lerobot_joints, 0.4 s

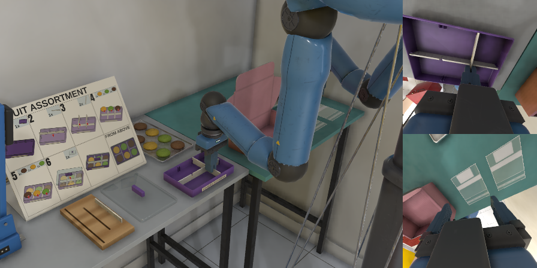R joints 3 21 92 0 -112 -3, 579 -239 127, 0 0 -100, 0 -100 0, 94. L joints 7 -5 108 0 -101 12, 426 256 30, 0 0 -100, 33 -94 0, 2. Torso joints 728. Base. Camera -625 843 849, 77 -40 -50, -45 -89 3
{"right_j1.pos": 2.8, "right_j2.pos": 21.5, "right_j3.pos": 92.0, "right_j4.pos": 0.1, "right_j5.pos": -112.3, "right_j6.pos": -2.8, "right_grip.pos": 100, "left_j1.pos": 7.3, "left_j2.pos": -5.0, "left_j3.pos": 107.6, "left_j4.pos": 0.3, "left_j5.pos": -101.1, "left_j6.pos": 12.0, "left_grip.pos": 2, "t1.pos": 727.9, "forward.pos": 0.0, "left.pos": 0.0, "turn_left.pos": 0.0}

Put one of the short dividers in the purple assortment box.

{"right_j1.pos": 2.8, "right_j2.pos": 21.5, "right_j3.pos": 91.9, "right_j4.pos": 0.0, "right_j5.pos": -112.3, "right_j6.pos": -2.8, "right_grip.pos": 100, "left_j1.pos": 7.3, "left_j2.pos": -5.1, "left_j3.pos": 106.7, "left_j4.pos": 0.3, "left_j5.pos": -100.1, "left_j6.pos": 11.9, "left_grip.pos": 0, "t1.pos": 727.8, "forward.pos": -0.1, "left.pos": -0.1, "turn_left.pos": 0.0}
